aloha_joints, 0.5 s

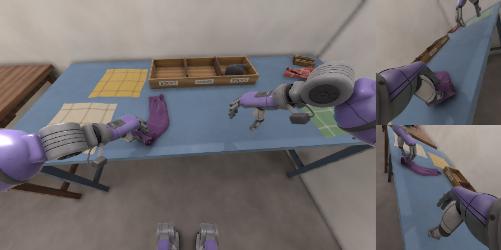R joints 77 70 -50 126 75 -60 5, 451 -191 102, 0 0 -100, 70 72 0, 62, tips 15 8 125, 21 86 125, 4 86 126, -13 86 122. L joints 66 78 -63 134 32 -33 41, 426 177 39, 19 -14 -97, -80 55 -24, 4, tips 16 -41 122, 21 -59 124, 4 -60 124, -12 -57 122. Torso joints 362. Base. Head 0 54. Camera 179 0 452, 59 0 -81, 0 -100 0
[1.150, 1.362, -1.105, 2.345, 0.553, -0.578, 0.722, 0.04, 0.016, -0.041, 0.122, 0.021, -0.059, 0.124, 0.004, -0.060, 0.124, -0.012, -0.057, 0.122, 1.351, 1.219, -0.865, 2.196, 1.308, -1.049, 0.084, 0.65, 0.015, 0.008, 0.125, 0.021, 0.086, 0.125, 0.004, 0.086, 0.126, -0.013, 0.086, 0.122, 0.362, 0.000, 0.000, 0.000, -0.001, 0.943]

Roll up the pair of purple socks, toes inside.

[1.406, 1.137, -1.088, 2.288, 0.916, -1.117, 0.631, 0.00, 0.016, -0.049, 0.119, 0.021, -0.053, 0.122, 0.005, -0.058, 0.124, -0.012, -0.057, 0.122, 1.351, 1.220, -0.865, 2.196, 1.309, -1.048, 0.083, 0.65, 0.015, 0.008, 0.125, 0.021, 0.086, 0.125, 0.004, 0.086, 0.126, -0.013, 0.086, 0.122, 0.362, 0.000, 0.000, 0.000, -0.002, 0.942]
